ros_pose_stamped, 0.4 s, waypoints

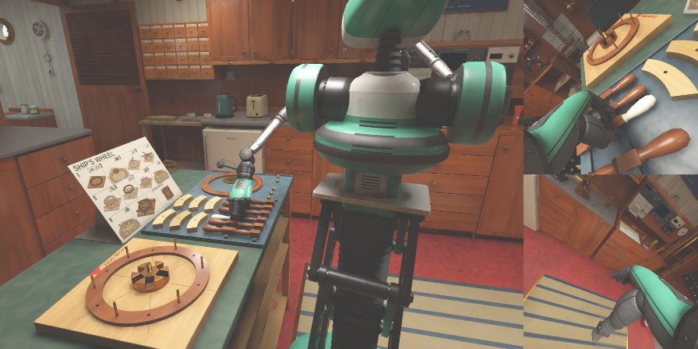R 596 10 471, 0 0 -100, 100 0 0, 96, tips 15 -12 123, 21 106 124, 4 106 125, -13 107 122, -28 104 102. L -8 445 37, -4 -2 -100, 98 21 -4, 14, tips 15 -31 125, 23 -60 125, 6 -59 121, -10 -40 60, -21 -40 54. Base. Camera -876 -70 558, 85 40 -34, 42 -91 -2
right_pose: {position: {x: 0.5964, y: 0.0105, z: 0.4707}, orientation: {x: -0.707, y: -0.707, z: 0.000, w: 0.002}}
right_gripper: {position: 0.0960}
right_thumb: {thumb_x: 0.0149, thumb_y: -0.0120, thumb_z: 0.1231}
right_index: {index_x: 0.0211, index_y: 0.1056, index_z: 0.1242}
right_middle: {middle_x: 0.0039, middle_y: 0.1063, middle_z: 0.1253}
right_ring: {ring_x: -0.0126, ring_y: 0.1067, ring_z: 0.1216}
right_little: {little_x: -0.0282, little_y: 0.1044, little_z: 0.1022}
left_pose: {position: {x: -0.0084, y: 0.4446, z: 0.0374}, orientation: {x: -0.628, y: -0.778, z: 0.017, w: 0.009}}
left_gripper: {position: 0.0143}
left_thumb: {thumb_x: 0.0153, thumb_y: -0.0306, thumb_z: 0.1246}
left_index: {index_x: 0.0233, index_y: -0.0605, index_z: 0.1253}
left_middle: {middle_x: 0.0060, middle_y: -0.0593, middle_z: 0.1212}
left_ring: {ring_x: -0.0097, ring_y: -0.0398, ring_z: 0.0596}
left_little: {little_x: -0.0212, little_y: -0.0396, little_z: 0.0541}
base: {forward: 0.0000, left: 0.0000, turn_left: 0.000}

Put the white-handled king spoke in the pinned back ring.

right_pose: {position: {x: 0.5958, y: 0.0138, z: 0.4711}, orientation: {x: -0.707, y: -0.707, z: 0.001, w: 0.001}}
left_pose: {position: {x: -0.0108, y: 0.4491, z: 0.0624}, orientation: {x: -0.629, y: -0.777, z: 0.003, w: -0.002}}
left_gripper: {position: 0.0000}
left_thumb: {thumb_x: 0.0171, thumb_y: -0.0509, thumb_z: 0.1179}
left_index: {index_x: 0.0220, index_y: -0.0515, index_z: 0.1224}
left_middle: {middle_x: 0.0060, middle_y: -0.0569, middle_z: 0.1225}
left_ring: {ring_x: -0.0097, ring_y: -0.0416, ring_z: 0.0563}
left_little: {little_x: -0.0213, little_y: -0.0410, little_z: 0.0511}
base: {forward: -0.0001, left: 0.0000, turn_left: 0.000}
